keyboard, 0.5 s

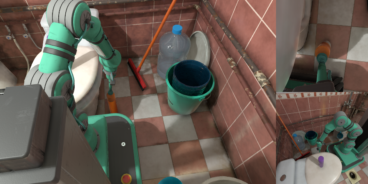R -178 978 702, -12 99 4, 92 10 37, 0. Camera 1220, -1 81 59, 100 1 0

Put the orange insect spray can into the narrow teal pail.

> a5 f28 w5 e2 j1
